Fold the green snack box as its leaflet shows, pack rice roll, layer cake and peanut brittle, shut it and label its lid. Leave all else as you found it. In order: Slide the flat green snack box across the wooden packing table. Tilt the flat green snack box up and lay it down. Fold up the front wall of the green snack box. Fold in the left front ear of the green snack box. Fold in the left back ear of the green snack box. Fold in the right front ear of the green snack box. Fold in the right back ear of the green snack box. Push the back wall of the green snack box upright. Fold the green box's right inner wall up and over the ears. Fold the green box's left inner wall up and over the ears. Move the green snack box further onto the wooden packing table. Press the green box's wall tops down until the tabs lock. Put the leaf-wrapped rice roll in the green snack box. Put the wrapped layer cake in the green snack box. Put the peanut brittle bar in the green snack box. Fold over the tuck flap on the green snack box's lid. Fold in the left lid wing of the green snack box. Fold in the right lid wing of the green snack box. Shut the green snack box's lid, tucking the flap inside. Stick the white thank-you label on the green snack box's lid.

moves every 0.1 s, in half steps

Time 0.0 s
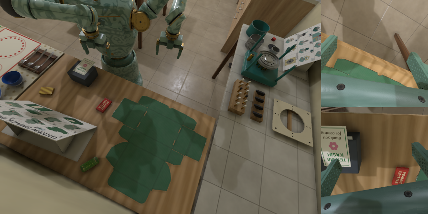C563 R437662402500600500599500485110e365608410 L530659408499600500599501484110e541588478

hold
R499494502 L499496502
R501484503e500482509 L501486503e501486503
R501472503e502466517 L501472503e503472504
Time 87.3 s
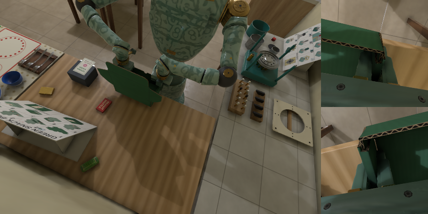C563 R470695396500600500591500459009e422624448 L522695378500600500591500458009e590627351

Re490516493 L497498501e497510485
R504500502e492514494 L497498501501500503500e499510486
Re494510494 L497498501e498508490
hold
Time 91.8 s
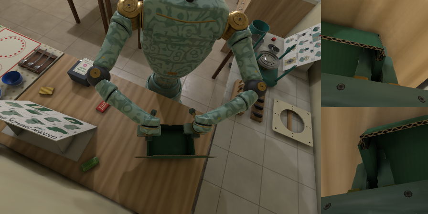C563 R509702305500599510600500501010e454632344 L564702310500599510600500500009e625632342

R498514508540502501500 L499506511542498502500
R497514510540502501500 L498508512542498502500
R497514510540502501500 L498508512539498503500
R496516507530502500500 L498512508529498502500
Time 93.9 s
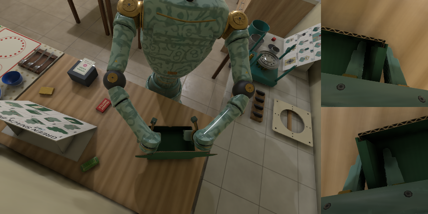C563 R509704307500591540600499501027e470634341 L563703311499591541600501501026e612634339

R490510506515500506500 L504508509514502496500
R486492506515496510500 L509490509515504490500
R482482509518494514500 L512480504516506486500
R484480514517494516500 L514480496515508485500
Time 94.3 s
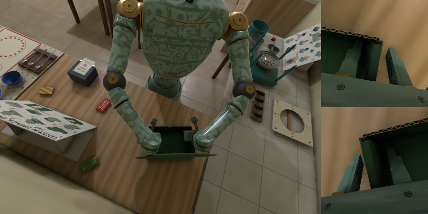C563 R507702307494589544600505504039e471632340 L565701311505589545600495498038e610632338

R489494512510494512500 L510492494508508489500
R494514508 L505514498
R499526506 L501528503
R500532504504500502500 L501532503501500498500
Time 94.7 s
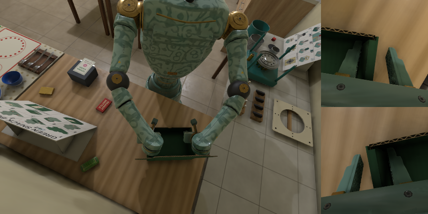C563 R506702308488588546599510506039e474632340 L566701310511587547599490495038e604632338

R497532505 L503532504
R497530505
R498528508
hold
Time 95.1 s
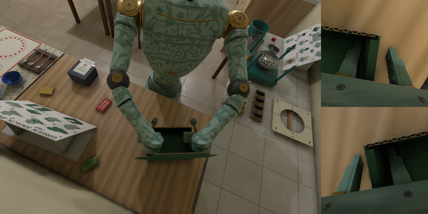C563 R506703307489590543599510506039e473633340 L566702309511590543599490496038e605632338

hold
R500510504504500500500 L500508504504500500500
R505486498490502497500 L495486497490498502500
R508458493479502493500 L491460491479496505500
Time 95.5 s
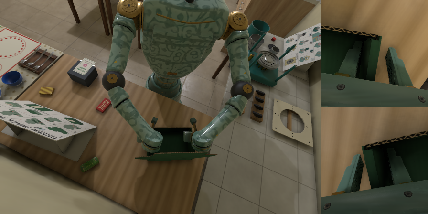C563 R506703307490592538600509504039e467632340 L566702308509592538600491497038e610631338

R511434492471502491500 L489438490471496507500
R508426493466502491500 L493428492467498507500
R506422494464502490506 L496424491465500506500
R491428495467506494500 L502424492468504510500
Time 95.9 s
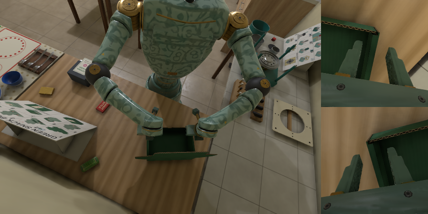C563 R508688305497599513600503501045e453623342 L564687306503599514600497500038e623622338

R472440497469514499512 L511426492471510512500
R454462494473522504500 L523438492476518515500
R438484490478530507510 L531454492484526517500
R430498488483532507500 L535466494491530518500
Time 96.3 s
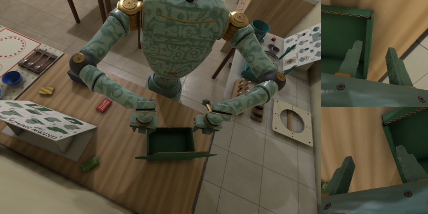C563 R499679303495600493599504485067e441618347 L568674304493600497599507487038e636617343

R428502487484534509507 L537468495493532517500
R429502485484534509500 L537470495493532517500
R430502479484534509500 L537470495492532519500
R434506472484534509500 L537470495492532519500
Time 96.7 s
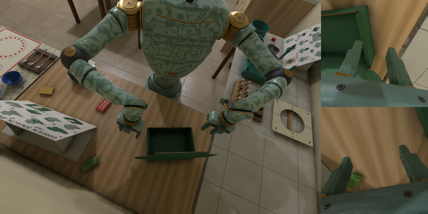C563 R483679299486597483591506460074e434616352 L576667303479598495591518463038e647618349

R438508467484534509500 L535468494493532517500
R439508461484534509500 L536468492492532516500
R441508458482532509503 L534470491490532515503
R443510454481532510500 L529472488488532514500
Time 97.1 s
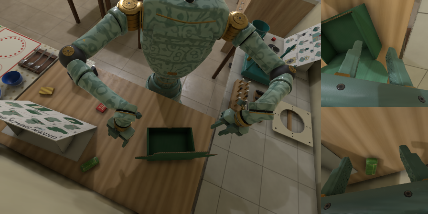C563 R470681291474594476578506438077e432617353 L584660301466594496577525441038e654619355

R443510454483534511500 L524474485485532512500
R445510455484534509500 L519476481483530511500
R442510456482534509500 L514478478478530511505
R458506469486524506500 L511480474477528508500
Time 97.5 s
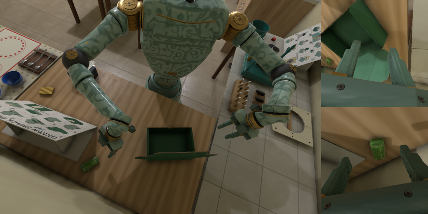C563 R458683281461588473559501419077e435619351 L588655297456590493559523422043e656620357

R482502486494510503500 L510482473476528508500
L505484473476528508500
L503486472474526507503
L502484470472524506500
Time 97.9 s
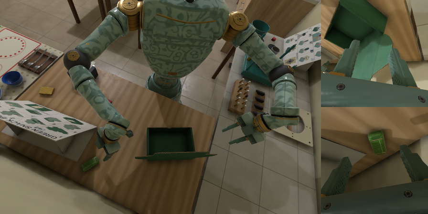C563 R456683279459587472556500417077e436619351 L589651290450585487540510409046e655623357

L500484470472524506500
L502484471474526507500
L502486471474526507500
L500486470472524506500
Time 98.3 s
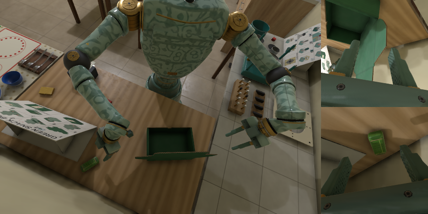C563 R456684279459587472556500417077e436619351 L589648284442580482521493403046e654625356

L500484470472524506504
L502484471474524507500
L501484473472526506500
L500488479479518505500
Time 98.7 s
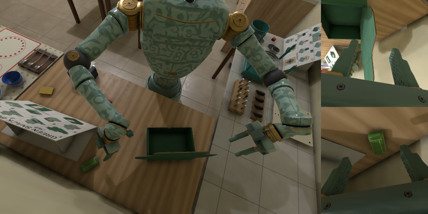C563 R456684279459587472556500417077e436619351 L589645277435573478504474403050e651628355

L500494491490508502500
hold
hold
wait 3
L501498503
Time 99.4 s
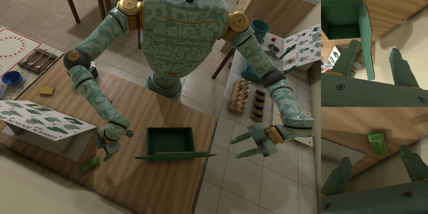C563 R456684279459587472556500417077e436619351 L589644276433571478500470405050e650628354

hold
hold
R495504497500500500494
R471530482500498500500
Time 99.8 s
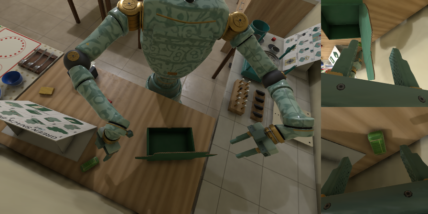C563 R455684279459587472556500417072e436619351 L589644276433571478500470405050e650628354

R446558465500496500493
R437572457499494502500 L500500500
R441570458497494501497
R456562468
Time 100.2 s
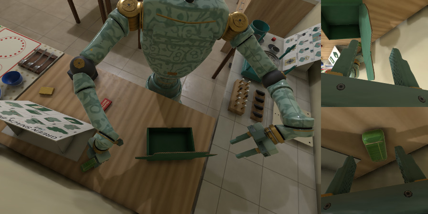C563 R444698270459587472558501419062e440627350 L589644276434571478500470404050e650628354

R468550479
R482530491
R495510497
hold
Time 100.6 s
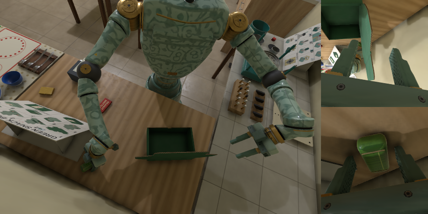C563 R439705268459587471559500419062e443631349 L589644276434571478500470404050e650628354

R500498500500500500494
hold
hold
hold
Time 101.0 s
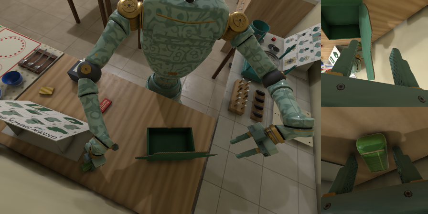C563 R439705267459587471559500419056e444631349 L589644276433571478500470404050e650628354

R501498503500500500474
hold
hold
hold
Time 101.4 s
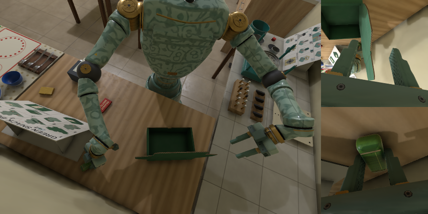C563 R439705268460587471559500419031e443631349 L589644276433571478500470404050e650628354

hold
hold
R504474502
R508448506
R525426518e466458509
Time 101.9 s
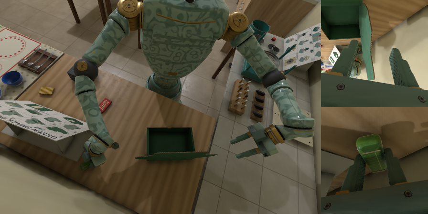C563 R441698269459587471559500419031e441629350 L589644276433571478500470404050e650628354

R542416531e465452511
R554412540500498500500e467454512
R559416542500496500500e476458508
R571438546502490501500
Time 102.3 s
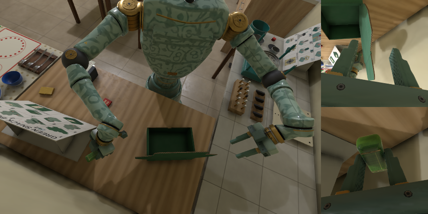C563 R452680277460586469561500421031e434619352 L589644276433571478500470404050e650628354

R584460551503482499500
R593480556501476498500
R594494557500474500500
R598500559502472501500
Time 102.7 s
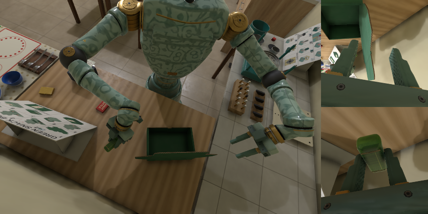C563 R472677288466586462574500433031e433617352 L589644276433571478500470404050e650628354

R599500557502470501500
R603500550501470498500
R607502541501470498500
R610502524502470501500
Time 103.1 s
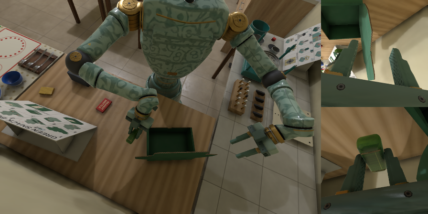C563 R494677298475586456587500451031e439618348 L589644276433571478500470404050e650628354

R613502508502470501500
R614504499501470498500
R612504498499470497500
R612502498498470499500
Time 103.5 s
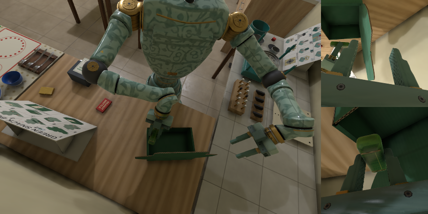C563 R518678297486587452596500471031e454620341 L589644276434571478500470404050e650628354

R615502497500470500500e579506479
R616502495500470500500
R614502495498470499500
R613502496499470497500
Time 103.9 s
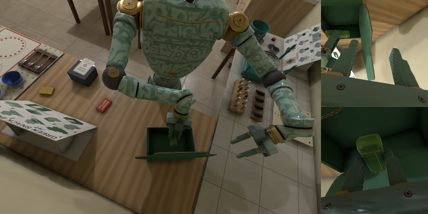C563 R542679296496587450600501493031e472622337 L589644276434571478500470404050e650628354

R606502497499472497500
R566500499498482499500
hold
hold
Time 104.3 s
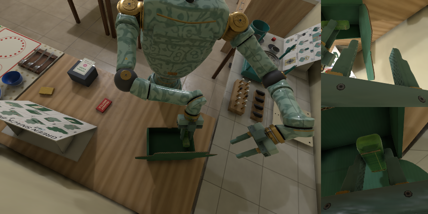C563 R554679296501587450600500503031e482624337 L589644276433571478500470404050e650628354

hold
hold
hold
R472526490
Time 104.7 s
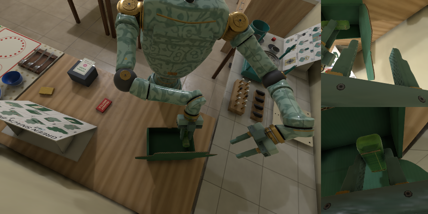C563 R554680296502586450600500504031e482624337 L589644276433571478500470405050e650628354

R445554480
R432568475
R436566475
R455558483
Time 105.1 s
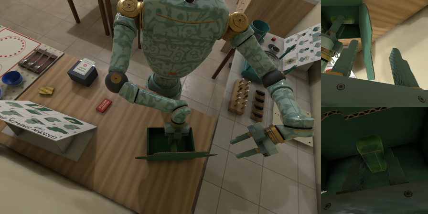C563 R540694290502587450600500503031e472631339 L589644276433571478500470404050e650628354

R473554488
R486548493e501518507
R495540497
R500522500
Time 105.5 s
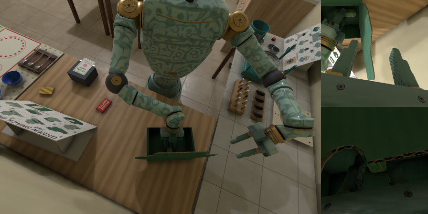C563 R538704289502587450600500503031e472636341 L589644276433571478500470404050e650628354

R502508501500500500513
R500500500
hold
hold
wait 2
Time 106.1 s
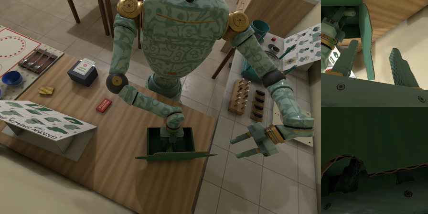C563 R538704289502587450600500503044e472637342 L589644276433571478500470404050e650628354

R499460522
R498422542
R496400541e473448486
R492400532502502501503e478442486
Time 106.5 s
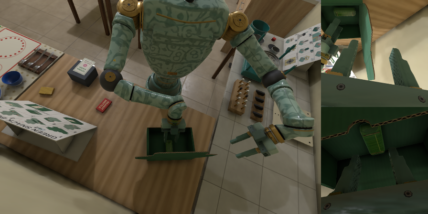C563 R537688296502586450600500503044e467630340 L589644276433571478500470405050e650628354

R464422533503510499500e460450495
R432450539504520497504
R407476544505526496500
R395492544506530497503
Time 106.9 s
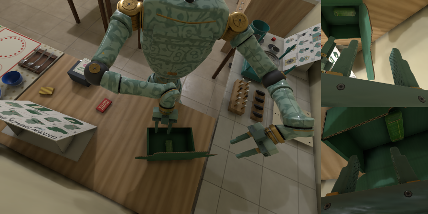C563 R522679304497588452599497489052e455622341 L589644276433571478500470405050e650628354

R393502543506532497500
R395504544506532497500
R393504545506530497500
R393502545506530497505
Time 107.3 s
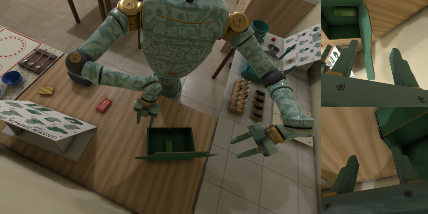C563 R500680313490590457594495467058e437620350 L589644276433571478500470404050e650628354

R393504545507532495500
R393504545506532494503
R393502545505530496500
R394502546506530497503
